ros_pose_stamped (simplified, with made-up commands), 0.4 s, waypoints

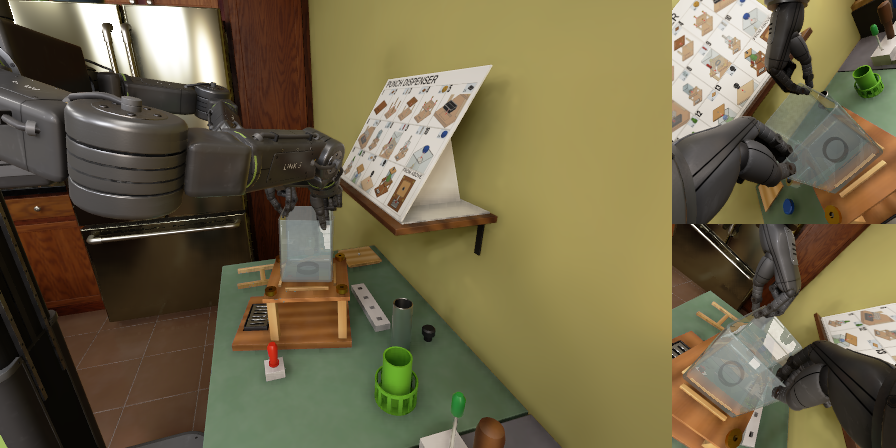R 570 -93 297, 10 6 -99, 27 96 9, 0, tips 13 35 104, 20 45 105, 5 45 106, -9 36 47, -18 35 43. L 500 24 297, 10 6 -99, -96 27 -8, 0, tips 13 -35 104, 21 -45 106, 7 -45 105, -9 -36 47, -19 -36 42. Base. Camera 412 -736 549, 26 90 -36, 96 -28 -2
right_pose: {position: {x: 0.5699, y: -0.0927, z: 0.2968}, orientation: {x: 0.136, y: 0.989, z: 0.037, w: 0.046}}
right_gripper: {position: 0.0000}
right_thumb: {thumb_x: 0.0131, thumb_y: 0.0348, thumb_z: 0.1039}
right_index: {index_x: 0.0197, index_y: 0.0449, index_z: 0.1046}
right_middle: {middle_x: 0.0054, middle_y: 0.0449, middle_z: 0.1055}
right_ring: {ring_x: -0.0087, ring_y: 0.0356, ring_z: 0.0473}
right_little: {little_x: -0.0182, little_y: 0.0348, little_z: 0.0430}
left_pose: {position: {x: 0.5005, y: 0.0240, z: 0.2971}, orientation: {x: -0.605, y: 0.794, z: -0.006, w: 0.060}}
left_gripper: {position: 0.0000}
left_thumb: {thumb_x: 0.0131, thumb_y: -0.0347, thumb_z: 0.1038}
left_index: {index_x: 0.0213, index_y: -0.0447, index_z: 0.1059}
left_middle: {middle_x: 0.0068, middle_y: -0.0450, middle_z: 0.1050}
left_ring: {ring_x: -0.0089, ring_y: -0.0357, ring_z: 0.0466}
left_little: {little_x: -0.0185, little_y: -0.0355, little_z: 0.0423}
base: {forward: 0.0000, left: 0.0000, turn_left: 0.000}

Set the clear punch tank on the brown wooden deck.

right_pose: {position: {x: 0.5702, y: -0.0935, z: 0.2924}, orientation: {x: 0.135, y: 0.989, z: 0.036, w: 0.047}}
right_thumb: {thumb_x: 0.0144, thumb_y: 0.0546, thumb_z: 0.0949}
right_index: {index_x: 0.0179, index_y: 0.0360, index_z: 0.1006}
right_middle: {middle_x: 0.0040, middle_y: 0.0318, middle_z: 0.0975}
right_ring: {ring_x: -0.0084, ring_y: 0.0354, ring_z: 0.0474}
right_little: {little_x: -0.0178, little_y: 0.0344, little_z: 0.0438}
left_pose: {position: {x: 0.5000, y: 0.0244, z: 0.2923}, orientation: {x: -0.604, y: 0.795, z: -0.007, w: 0.060}}
left_thumb: {thumb_x: 0.0138, thumb_y: -0.0539, thumb_z: 0.0948}
left_index: {index_x: 0.0177, index_y: -0.0339, index_z: 0.1015}
left_middle: {middle_x: 0.0043, middle_y: -0.0341, middle_z: 0.0983}
left_ring: {ring_x: -0.0082, ring_y: -0.0351, ring_z: 0.0472}
left_little: {little_x: -0.0182, little_y: -0.0355, little_z: 0.0423}
base: {forward: 0.0006, left: 0.0001, turn_left: 0.000}
